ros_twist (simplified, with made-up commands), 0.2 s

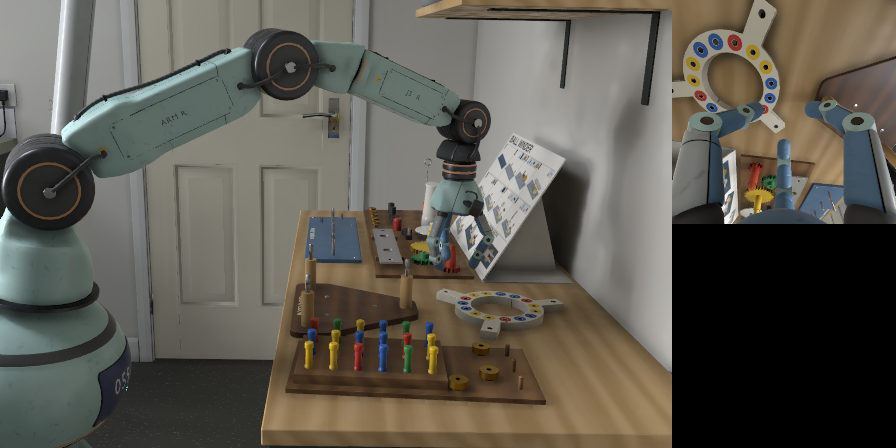R 597 233 105, 0 0 -100, -94 35 0, 55, tips 0 -35 146, 31 18 146, -31 18 146. Base. Camera 350 -990 485, 2 97 -25, 100 -2 2

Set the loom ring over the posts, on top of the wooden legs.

twist: {linear: {x: 0.068, y: 0.000, z: -0.192}, angular: {x: 0.00, y: 0.04, z: 1.04}}
gripper: {position: 0.055}
thumb: {thumb_x: 0.000, thumb_y: 0.000, thumb_z: 0.000}
index: {index_x: 0.000, index_y: 0.000, index_z: 0.000}
middle: {middle_x: 0.000, middle_y: 0.000, middle_z: 0.000}
cmd_vel: {linear: {x: 0.000, y: 0.000}, angular: {z: 0.00}}
